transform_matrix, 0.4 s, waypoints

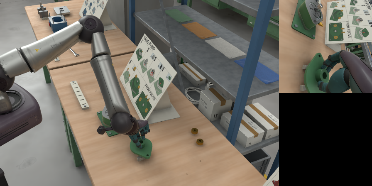R 416 -316 69, 19 -27 -95, 81 58 0, 28, tips 15 24 124, 24 67 125, 6 68 125, -10 41 57, -21 41 52. Base. Camera -226 -866 927, 61 53 -59, 66 -75 1
matrix: -0.551 0.812 0.190 0.416 0.768 0.583 -0.266 -0.316 -0.327 -0.001 -0.945 0.069; gripper: 0.028; thumb: 0.015 0.024 0.124; index: 0.024 0.067 0.125; middle: 0.006 0.068 0.125; ring: -0.010 0.041 0.057; little: -0.021 0.041 0.052
base: 0.000 0.000 0.000

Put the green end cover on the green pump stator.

matrix: -0.552 0.812 0.190 0.436 0.767 0.584 -0.265 -0.242 -0.326 0.000 -0.945 0.121; gripper: 0.014; thumb: 0.017 0.051 0.116; index: 0.022 0.053 0.121; middle: 0.006 0.056 0.120; ring: -0.011 0.042 0.056; little: -0.021 0.041 0.051
